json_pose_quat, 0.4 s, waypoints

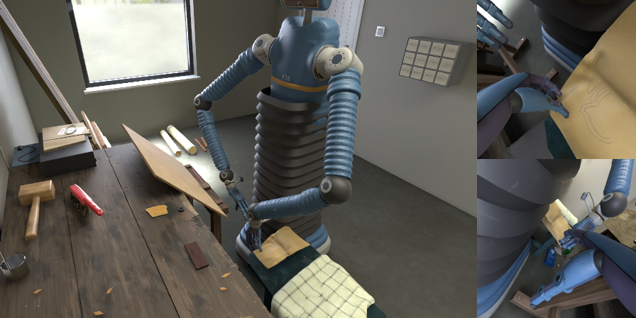R 276 -98 410, -2 21 -98, 9 97 21, 116, tips 16 -20 141, 26 152 119, 4 172 118, -17 156 119. L 345 161 370, 6 52 -85, 10 85 52, 35, tips 15 -32 144, 23 -82 142, 6 -81 142, -10 -82 138. Camera 1142 1066 1569, -51 -71 -48, -81 58 1
{"right": {"position": [0.276, -0.098, 0.410], "rotation": [0.015, -0.045, -0.993, -0.106], "gripper": 0.116, "thumb": [0.016, -0.020, 0.141], "index": [0.026, 0.152, 0.119], "middle": [0.004, 0.172, 0.118], "ring": [-0.017, 0.156, 0.119]}, "left": {"position": [0.345, 0.161, 0.370], "rotation": [0.015, 0.054, 0.961, 0.270], "gripper": 0.035, "thumb": [0.015, -0.032, 0.144], "index": [0.023, -0.082, 0.142], "middle": [0.006, -0.081, 0.142], "ring": [-0.010, -0.082, 0.138]}}

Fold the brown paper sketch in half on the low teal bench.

{"right": {"thumb": [0.015, -0.020, 0.142], "index": [0.026, 0.152, 0.120], "ring": [-0.017, 0.155, 0.119]}, "left": {"position": [0.345, 0.164, 0.372], "rotation": [0.007, 0.057, 0.991, 0.118], "gripper": 0.033, "thumb": [0.015, -0.033, 0.144], "index": [0.023, -0.081, 0.142], "ring": [-0.010, -0.083, 0.138]}}
